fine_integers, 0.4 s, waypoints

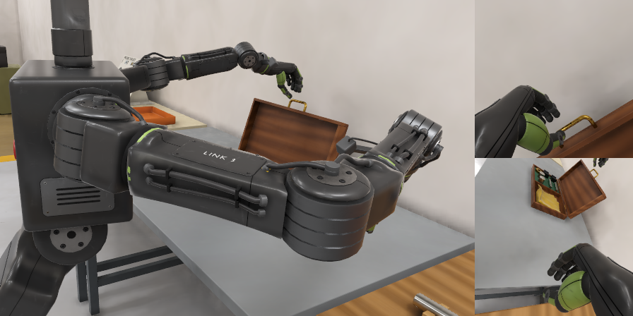R 530 -181 166, -1 -1 -100, 28 96 -1, 21, tips 15 29 124, 21 65 126, 4 65 126, -13 64 122, -28 67 109. L 707 505 304, 48 11 -87, -85 -19 -49, 22, tips 15 -28 124, 21 -65 125, 4 -66 125, -13 -66 122, -27 -68 110. Base. Camera 21 -828 522, 33 90 -29, 94 -34 4
52987,-18088,16590,-4418,-31016,101,2067,1496,2901,12446,2123,6466,12553,410,6469,12567,-1271,6439,12189,-2780,6702,10935,70688,50528,30353,-21101,16899,-4456,2201,1504,-2844,12416,2094,-6525,12515,369,-6565,12489,-1259,-6566,12168,-2718,-6793,10953,0,0,0

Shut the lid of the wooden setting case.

53010,-18123,16571,-4421,-31014,109,2158,1502,2855,12469,2048,6507,12557,399,6500,12575,-1274,6442,12186,-2783,6657,10937,72434,48994,27973,-21100,16901,-4457,2136,1504,-2891,12403,2092,-6530,12513,363,-6495,12520,-1257,-6571,12165,-2709,-6727,10955,-3,-4,-2
